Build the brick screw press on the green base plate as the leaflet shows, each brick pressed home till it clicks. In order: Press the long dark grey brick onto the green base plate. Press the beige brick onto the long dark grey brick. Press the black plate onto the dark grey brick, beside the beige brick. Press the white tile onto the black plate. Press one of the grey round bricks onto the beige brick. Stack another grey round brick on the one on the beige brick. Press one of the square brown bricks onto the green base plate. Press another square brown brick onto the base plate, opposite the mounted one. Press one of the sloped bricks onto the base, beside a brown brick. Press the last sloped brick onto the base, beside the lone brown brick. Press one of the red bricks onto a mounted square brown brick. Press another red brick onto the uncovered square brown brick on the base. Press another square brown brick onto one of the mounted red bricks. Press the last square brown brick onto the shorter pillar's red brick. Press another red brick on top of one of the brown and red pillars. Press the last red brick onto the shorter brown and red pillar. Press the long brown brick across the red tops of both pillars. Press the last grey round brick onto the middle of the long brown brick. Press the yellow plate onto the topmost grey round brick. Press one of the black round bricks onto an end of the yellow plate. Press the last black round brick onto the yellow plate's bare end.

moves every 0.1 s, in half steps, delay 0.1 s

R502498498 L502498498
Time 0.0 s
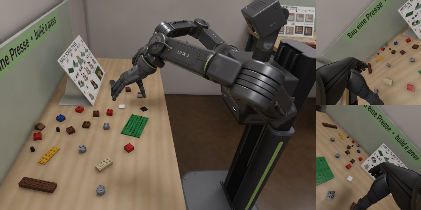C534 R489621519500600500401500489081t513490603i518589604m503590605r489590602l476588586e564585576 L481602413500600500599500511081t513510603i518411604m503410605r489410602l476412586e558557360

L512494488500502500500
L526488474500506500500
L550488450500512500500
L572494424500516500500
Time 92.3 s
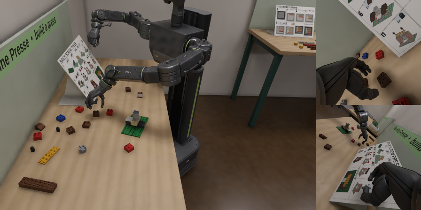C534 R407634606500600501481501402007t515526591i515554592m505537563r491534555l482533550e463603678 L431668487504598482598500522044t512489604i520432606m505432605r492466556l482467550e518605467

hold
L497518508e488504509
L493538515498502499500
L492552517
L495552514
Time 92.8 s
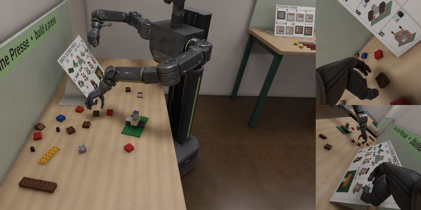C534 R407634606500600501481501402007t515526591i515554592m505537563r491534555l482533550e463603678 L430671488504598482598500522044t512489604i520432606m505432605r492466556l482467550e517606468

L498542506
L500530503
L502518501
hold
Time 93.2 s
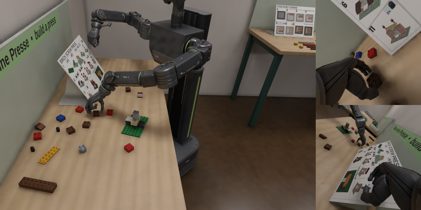C534 R407634606500600501481501402007t515526591i515554592m505537563r491534555l482533550e463603678 L429678489505598481598499521044t512489604i520432606m505432605r492466556l482467550e515611470

hold
hold
hold
Lt500494500i500505500m500505500
hold
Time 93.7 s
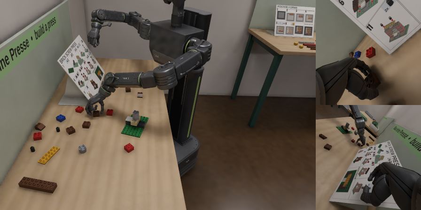C534 R407634606500600501481501402007t515526591i515554592m505537563r491534555l482533550e463603678 L429680489505598481598500521044t512489604i520433606m505433605r492466556l482467550e515612471

Li500505500m500505500
Lt500496500i500506500m500505500
Lt500496500i500506500m500505500
Lt500496500i500506500m501505500
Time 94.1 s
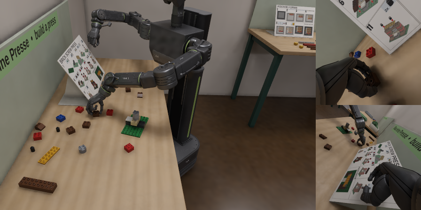C534 R407634606500600501481501402007t515526591i515554592m505537563r491534555l482533550e463603678 L429680489505598481598500521030t513483605i520440606m505440605r492466556l482467550e515612471

Lt500499500i500502500m500501500
Lt501486497i499507498m500506498r500500499l500500499
Lt503473491i498513496m499512495r500500497l500500498
Lt504464485i498517494m499516493
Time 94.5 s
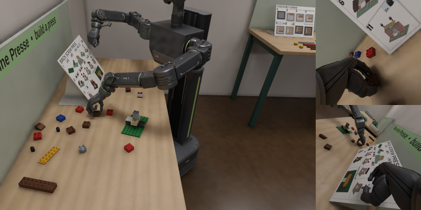C534 R407634606500600501481501402007t515526591i515554592m505537563r491534555l482533550e463603678 L429680489504598481598500521027t512482605i520442606m505442605r492466555l482467549e515612471

L503494500t504466486i498517494l501500498
L503486500t504466486i497519494m500517493r500500498l501499498
L510474500500502500500r500500498
L524458498500506500500t504466485i498519493r500500498l500500498
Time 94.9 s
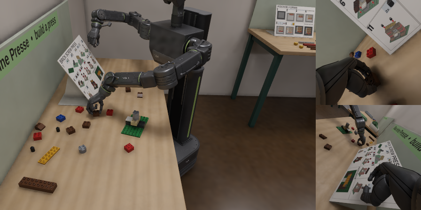C534 R407634606500600501481501402007t515526591i515554592m505537563r491534555l482533550e463603678 L430679489505598481598500521026t513480604i519442606m505442605r492466552l482466547e515611470

L548446497500512500500
L578440494500518500500r500500498l500500498e568454451
L602440492500522500500e589448443
L620444491500526500500
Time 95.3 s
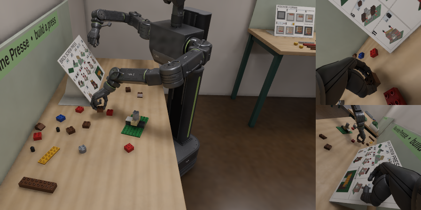C534 R407634606500600501481501402007t515526591i515554592m505537563r491534555l482533550e463603678 L437670489503598480599500514025t513480604i521443605m505442605r492466550l482466545e521606466

L627454492501526498500r500499498l500499499
L630464491501528498500
L633478491501526498500
L636490491501526498500e638482472
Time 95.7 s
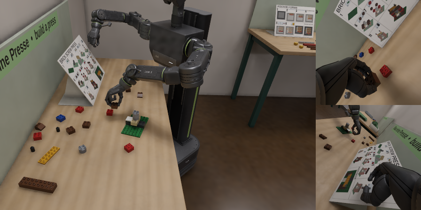C534 R407634606500600501481500402007t515526591i515554592m505537563r491534555l482533550e463603678 L457663487499598480600501499025t512480604i521443605m506442605r492465548l482465544e540600457

L633512491501526498500
L624534492501528498500
L603552494501524498500
L576558496501520498500
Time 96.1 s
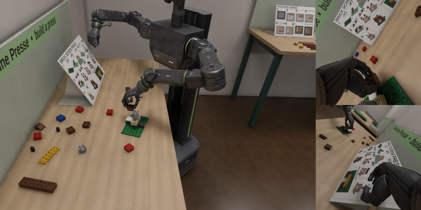C534 R407634606500600501481501402007t515526591i515554592m505537563r491534555l482533550e463602678 L478665485496598480599501484025t512480604i521443605m506442605r492465548l482465543e562599453

L550554498501514498500
L528542499501510498500
L516528499501506498500
hold
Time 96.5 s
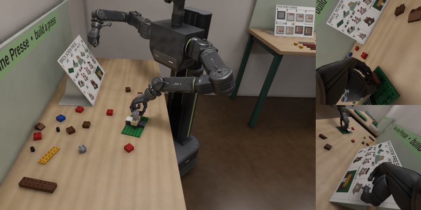C534 R407634606500600501481501402007t515526591i515554592m505537563r491534555l482533550e463602678 L486673485495598481597500476025t512480604i521443605m506442605r492465548l482465543e572603453

hold
hold
hold
L501504498
L499506494500498500500
